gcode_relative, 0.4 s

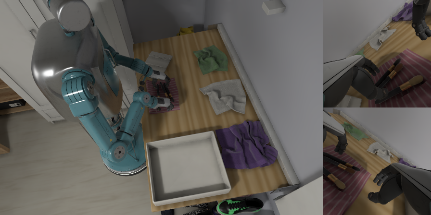R 355 -119 862, -3 16 -99, 100 -4 -4, 32, tips 15 23 124, 21 70 125, 4 70 125. L 371 55 847, 1 -3 -100, -100 -3 -1, 51, tips 15 -14 124, 21 -80 125, 4 -80 125. Base. Camera 328 -798 1915, 1 55 -84, 98 -18 -11

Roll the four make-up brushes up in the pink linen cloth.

T1 G91 G1 X36.9 Y-10.8 Z0.1 A-1.0 B-1.5 C0.1 S31.0
T1 M100 (thumb) 0.1 -2.3 0.0
T1 M100 (index) -1.0 0.6 0.0
T2 G91 G1 X27.2 Y-7.7 Z-13.2 A1.6 B-0.3 C2.2 S51.2
